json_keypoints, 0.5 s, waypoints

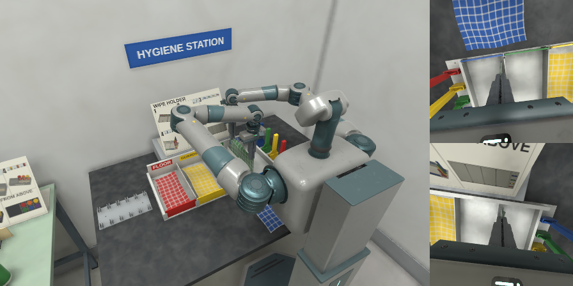R 656 -3 139, 0 0 -100, 1 -100 0, 2. L 451 -5 139, 0 0 -100, -1 100 0, 3. Base. Camera -380 573 982, 73 -33 -60, -43 -90 -4
{"right": {"points": [656.8, -2.8, 259.4, 656.1, 8.4, 139.4, 656.4, -14.1, 139.4]}, "left": {"points": [451.1, -4.8, 259.3, 450.5, 6.1, 139.3, 450.7, -16.4, 139.3]}, "base": [0.0, 0.0, 0.000]}

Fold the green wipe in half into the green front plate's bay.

{"right": {"points": [657.0, 40.2, 226.8, 656.7, 52.3, 106.8, 657.0, 28.4, 106.8]}, "left": {"points": [450.8, 38.3, 226.1, 450.5, 50.0, 106.1, 450.7, 25.8, 106.1]}, "base": [-0.1, 0.1, 0.000]}
